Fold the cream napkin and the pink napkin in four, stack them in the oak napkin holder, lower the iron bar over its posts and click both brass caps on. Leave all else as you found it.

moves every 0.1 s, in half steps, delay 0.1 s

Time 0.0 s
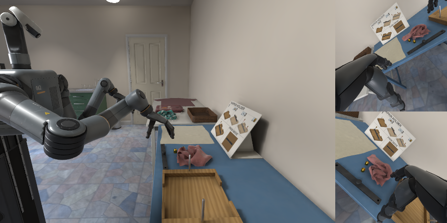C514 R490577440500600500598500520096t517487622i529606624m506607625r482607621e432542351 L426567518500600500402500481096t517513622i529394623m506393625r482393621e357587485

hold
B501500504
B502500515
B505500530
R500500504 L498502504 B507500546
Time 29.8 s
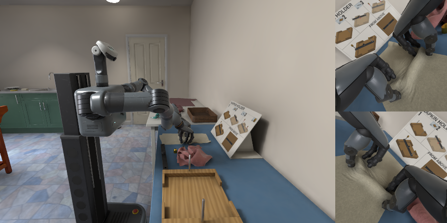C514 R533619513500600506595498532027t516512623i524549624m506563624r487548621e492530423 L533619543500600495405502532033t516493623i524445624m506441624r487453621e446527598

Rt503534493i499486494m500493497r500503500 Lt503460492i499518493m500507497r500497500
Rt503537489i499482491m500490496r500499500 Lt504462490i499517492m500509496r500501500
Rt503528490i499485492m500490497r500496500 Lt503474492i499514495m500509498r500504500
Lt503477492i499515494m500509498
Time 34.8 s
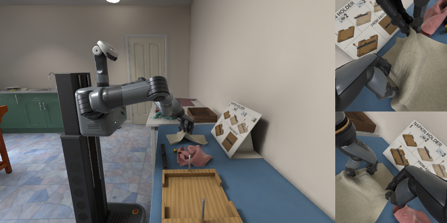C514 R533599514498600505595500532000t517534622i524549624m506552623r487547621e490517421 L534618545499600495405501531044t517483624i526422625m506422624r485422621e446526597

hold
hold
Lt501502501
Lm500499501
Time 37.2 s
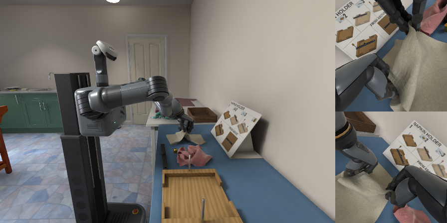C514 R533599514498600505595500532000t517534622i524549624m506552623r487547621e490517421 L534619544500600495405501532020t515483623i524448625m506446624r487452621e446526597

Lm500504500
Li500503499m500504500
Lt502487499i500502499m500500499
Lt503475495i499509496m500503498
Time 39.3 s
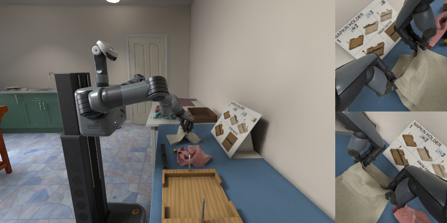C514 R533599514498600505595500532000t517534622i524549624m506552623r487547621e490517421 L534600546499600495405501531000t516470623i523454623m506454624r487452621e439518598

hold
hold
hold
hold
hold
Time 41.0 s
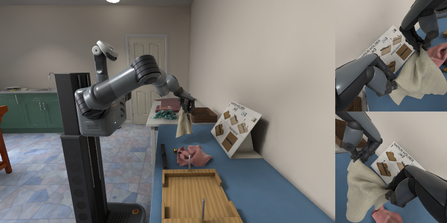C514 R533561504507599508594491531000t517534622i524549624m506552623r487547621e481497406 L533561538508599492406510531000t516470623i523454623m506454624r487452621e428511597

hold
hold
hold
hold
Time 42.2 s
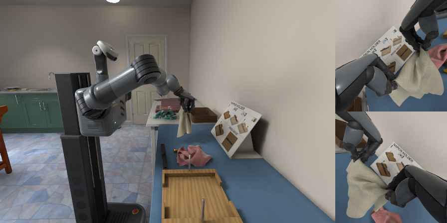C514 R533560504508599508594490532000t517534622i524549624m506552623r487547621e481497406 L533560538508599492406510531000t516470623i523454623m506454624r487452621e428511597

hold
hold
hold
hold
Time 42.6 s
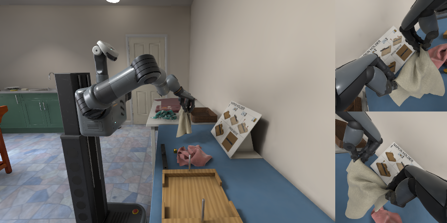C514 R533560504508599508594490532000t517534622i524549624m506552623r487547621e481497406 L533560538508599492406510531000t516470623i523454623m506454624r487452621e428511597

hold
hold
hold
hold
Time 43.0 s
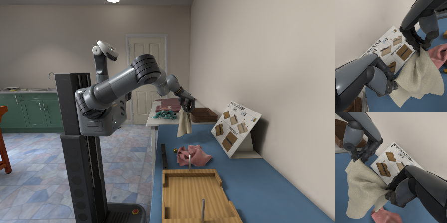C514 R533560504508599508594490532000t517534622i524549624m506552623r487547621e481497406 L533560538508599492406510531000t516470623i523454623m506454624r487452621e428511597

hold
hold
hold
R493500528 L491500528
R487500559 L485500561
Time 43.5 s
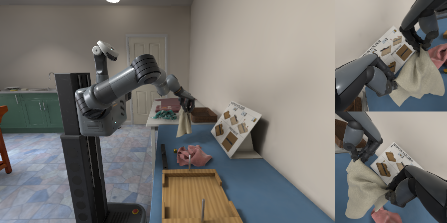C514 R533560504508599508594490532000t517534622i524549624m506552623r487547621e481497406 L533560538508599492406510531000t516470623i523454623m506454624r487452621e428511597

R480502581500498500500e510500572 L480500583500498500500
R481506589e506502580 L481506589e450500497
R486522583e508514580 L486524583500498502500e466504498
R498542570500500502500e510528572 L498542570502498504500
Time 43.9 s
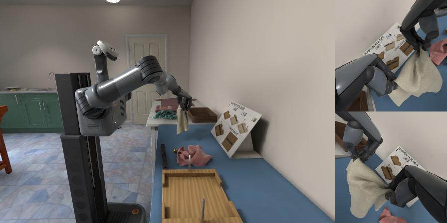C514 R530561520507599508594491532000t517534622i524549624m506552623r487547621e483497419 L529561554508599492405510530000t516470623i523454623m506454624r487452621e418510596

R514564547498500504500e511540558 L514562547502500506500
R527578525498500506500e514548539 L527578525502500508500
R541582510498500508500e513550527 L540582508502500508500
R548578502498500508500 L548578502504500508500
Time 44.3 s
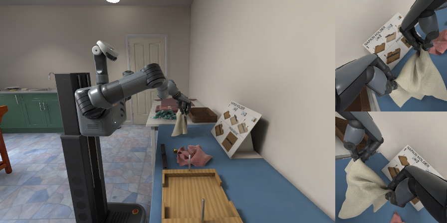C514 R532573531504600506594494532000t517534622i524549624m506552623r487547621e486505432 L531573565504600493405506530000t516470623i523454623m506454624r487452621e421511597

R550578499498500508500 L550576499504500508500
R552578499498500506500 L550576497502500506500
R550578499498500506500 L550578499502500506500
R550578499498500504500e500560532 L550578499
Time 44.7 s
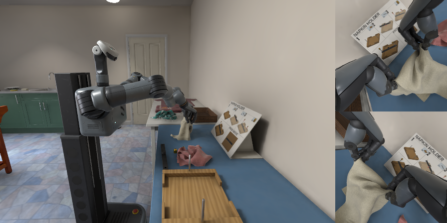C514 R542590531498600505595500533000t517534622i524549624m506552623r487547621e488518438 L542590565498600495405500531000t516470623i523454623m506454624r487453621e437515597

R550576501498500502500e494564536 L552576499502498502500
R550572501500500502500e490568541 L550574499502498502500
R544566502500500502500e486578539 L544566502502500504500
R536552500500500502500e482570533 L536552500
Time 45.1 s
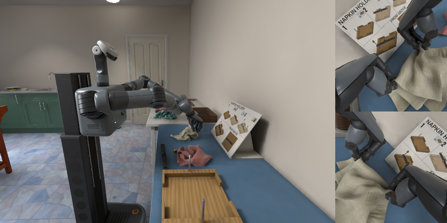C514 R553607531494600503594504533000t517534622i524549624m506552623r487547621e487532446 L552607565495600496405496530000t516470623i523454623m506454624r487453621e452523595

R520530499 L522528499
L506508500
hold
hold
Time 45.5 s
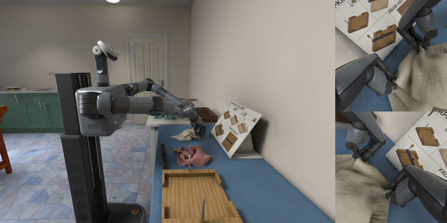C514 R558614531493600503594506533000t517534622i524549624m506552623r487547621e484541451 L558614565494600497405495530000t516470623i523454623m506454624r487453621e459527592

hold
hold
R502500500
R502500500
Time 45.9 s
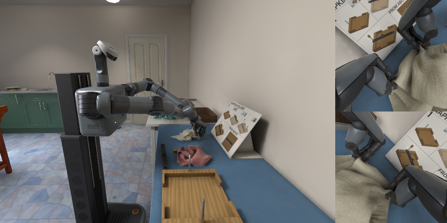C514 R558614531493600503594505533000t517534622i524549624m506552623r487547621e484541451 L557614565494600497405495530000t516470623i523454623m506454624r487453621e458527593

hold
hold
L500500500
Re500510496
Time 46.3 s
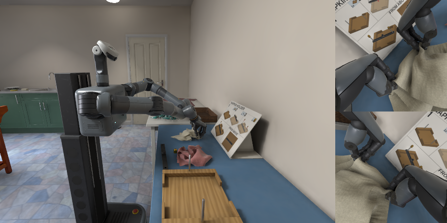C514 R558614531494600503594505533000t517534622i524549624m506552623r487547621e484542451 L557614565494600497405495530000t516470623i523454623m506454624r487453621e458527592

hold
Rt503527488e500520496
Rt502519493i499489495m500500499r499506501 Lt503476491i499507496m500501498r499494501
R500498500t501501499i501511502m500512502r499513501 L500498500t501494498i501487503m500489501r499487501
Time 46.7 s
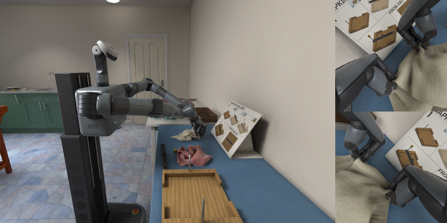C514 R558614531493600503594505533000t517534622i524549624m506552623r487548621e484544450 L557614565494600497405495530000t516470623i523454623m506454624r487452621e458526592

Rt500486501i502521501m500517501r498522500 Lt501510501i502478502m500473501r498478501
Rt500482502i502525500m500515501r498524501 L500496500t501515501i502476501m500474501r498476501
R500498498m500514501r499515499 Lm500483500r499484499
R500494498t500493500r499507499 L500494500t500507500i501489499m500493499
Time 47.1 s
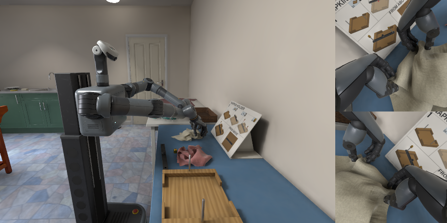C514 R558614531494600503594505533031t517522624i526570625m506568624r485572622e484545450 L557614565494600497405495530031t517478624i525432625m506428625r485428622e458526593

R500468500m500505500 L500470500
R498442500e513460489 L498442500i500498500m500499500
R484438503498510498500 L492436502500510498500
R466452506498520496500 L482448509502520496500
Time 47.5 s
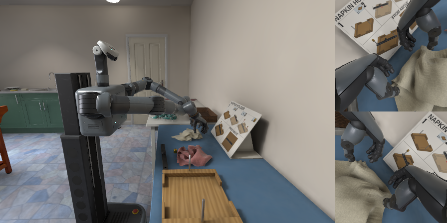C514 R558606531494600503595505532040t517518623i526575625m506575624r485575621e486540448 L557606565494600497405495531040t517482623i526425625m506425624r485424621e456524593

R435472513498526496500 L467466520502526496500
R409488519496528496500 L453482528502530496500
R393496524496528496500e496474508 L446492535502532496500
R389498524496530496500e491480520 L442496535502530496500
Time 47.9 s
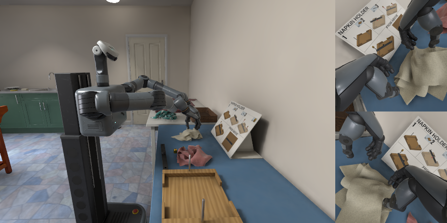C514 R543601534498600502599502513040t517518623i526575625m506575624r485575621e487533446 L550600570497600499413498549040t517482623i526425625m506425625r485424621e449521595

R399502519496528498500e487486527 L444498531500532496500
R411510517498526498500e486498531 L445502527500536498500
R427524514498524500500e484506533 L453502522500538500500
R440536511498520502500e485528527 L457504518500538500500e494500502
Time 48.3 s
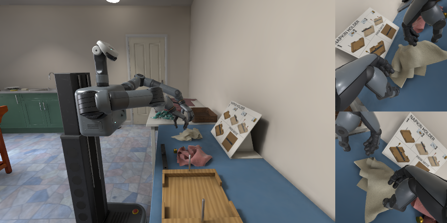C514 R523602538500600501600500493040t517518623i526575625m506575624r485575621e485530451 L538599577500600500428501569040t517482623i526425625m506425625r485424621e441518597

R456538506500516502500e491546516 L465504514500532500500e496496500
R470532504500512500500e492552506 L472506507502524502500
R486518501 L486504503502514502500
R496508500500502500500
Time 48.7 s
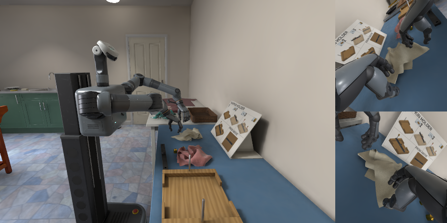C514 R514609540500600500598500482040t517518623i526575625m506575624r485575621e483538455 L531600579500600500444500583040t517482623i526425625m506425625r485424621e439517597

hold
hold
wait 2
R500498498
R498498498
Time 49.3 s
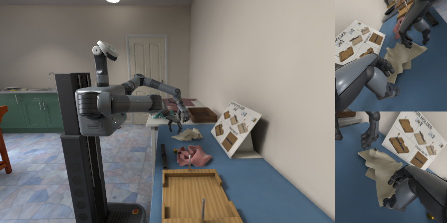C514 R514609540500600500598500482040t517518623i526575625m506575624r485575621e482540455 L531600579500600500445500583040t517482623i526425625m506425625r485424621e439517597

hold
hold
hold
R506518494
R509536489500500498500
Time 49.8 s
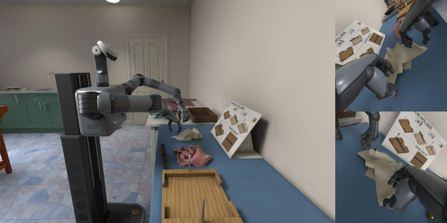C514 R514609540500600500598500482040t517518623i526575625m506575624r485575621e482539455 L531600579500600500445500583040t517482623i526425625m506425625r485424621e439517597

R506540492
R502536496
R500530500
R500526500
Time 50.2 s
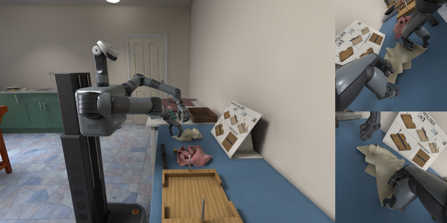C514 R515617538501600500598499482040t517518623i526575625m506575624r485575621e482543455 L531600579500600500445500583040t517482623i526425625m506425625r485424621e439517597

R498518500
hold
R498512500498500500500t500500501i500499500 L502502500
Rt500500501
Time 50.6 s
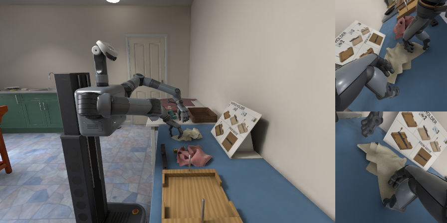C514 R515619538501600501598499482040t517518623i526576625m506575624r485575621e481545455 L531600579500600500445500583040t517482623i526425625m506425625r485424621e439517597

Rt500502501i500497500m500498500r500497500
R500512498t500504500i500495500m500495500r500495500
Rt500504500
Rt500504500i500495500m500496500r500495500
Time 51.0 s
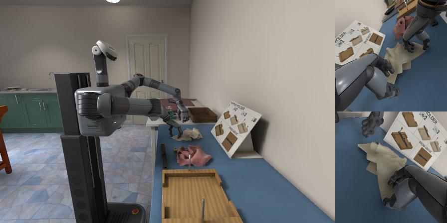C514 R515619538500600500598500482037t517520623i526573625m506573624r485573621e481545455 L531600579500600500445500583040t517482623i526425625m506425625r485424621e439517597

Ri500495500m500496500r500495500
Rt500504500i500495500m500496500r500495500
Rt501505500i500495500m500496500r500495500
Ri500495500m500496500r500495500
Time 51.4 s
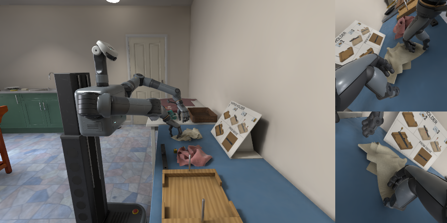C514 R515619538500600500598500482031t516520624i525568625m506568624r486566621e481545455 L531600579500600500445500583040t517482623i526425625m506425625r485424621e439517597

Rt501506500i500495500m500496500r500495500
Rt500506500i499495500m500496500r500495500
Rt500507500i499494500m500495500r500495500
Rt500508500i499494500m500495500r500495500
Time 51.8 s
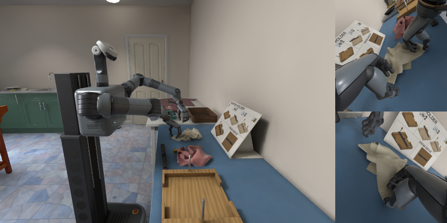C514 R515619539500600500598500482025t516521624i525563625m506563624r486561621e481545455 L530600579500600500445500583040t517482623i526425625m506425625r485424621e439517597

Rt501509499i499494499m500495500r500495500
Rt501510499i499494499m500495500r500495500
Rt501510499i499494500m500495500r500495500
Rt501510499m500495500r500495500
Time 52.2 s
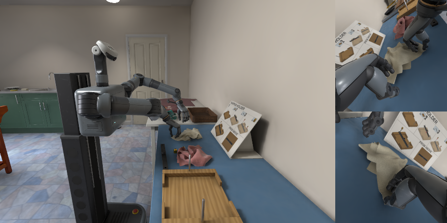C514 R514619539500600500598500482016t516523624i524555624m506557624r487555621e481545455 L530600579500600500445500583040t517482623i526425625m506425625r485424621e439517597

Rt501510499i500495500m500495500r500495500
Rt501510499i500495499m500495500r500496500
Rt501510499m500495500
Rt501511499m500496500
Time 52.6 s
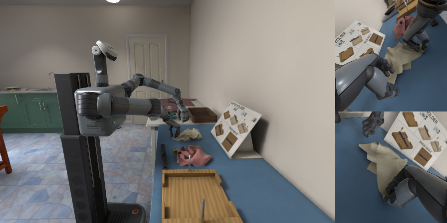C514 R514619539500600500598500482007t516527624i524550625m506551625r487549621e481545455 L530600579500600500445500583040t517482623i526425625m506425625r485424621e439517597

Rt501511499
Rt501511499
Rt501511499
Rt501511499
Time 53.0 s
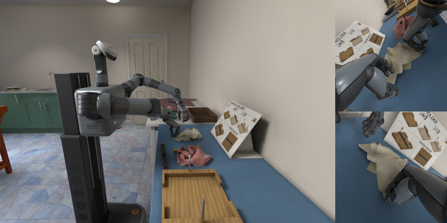C514 R514619539500600500598500482000t516532625i524548624m506547625r487548621e481545455 L530600579500600500445500583040t517482623i526425625m506425625r485424621e439517597

Rt501512499
Rt501512498
Rt502519494i499493497m500497498
Rt504531487i499486494m500493496
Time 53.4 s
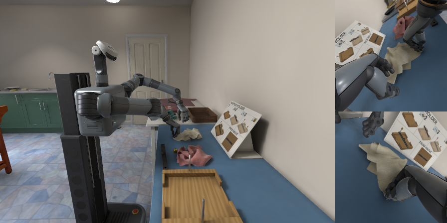C514 R514618539500600501598500482000t516536626i524548624m506547625r487548621e481545455 L530600579500600500445500583040t517482623i526425625m506425625r485424621e439517597

Rt506538481i498481490m500490494
Rm500491495
Rt507534483
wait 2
R506484496
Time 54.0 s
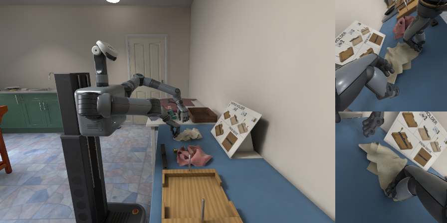C514 R514619539501600500598499482000t515541624i523547624m506547624r487548621e481545455 L530600579500600500445500583040t517482623i526425625m506425625r485424621e439517597

R506456496500498502500e511470489
R504434494500488502500 L502500498
R501430486500476500500 L498500494
R505436474500466500500 L497500490
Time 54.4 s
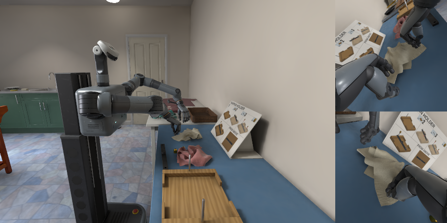C514 R516611538500600500599500485000t515542624i523547624m506547625r487548621e484540453 L531600579500600500445500583040t517482623i526425625m506425625r485424621e440517597

R510444465500462500500t502501500i500504501m500504500r500504500 L499502486
R514454457500462500500 L499504482
R514458453500462500500e520464419 L499504478
R513460451500462500500t501502499e514466421 L499504476
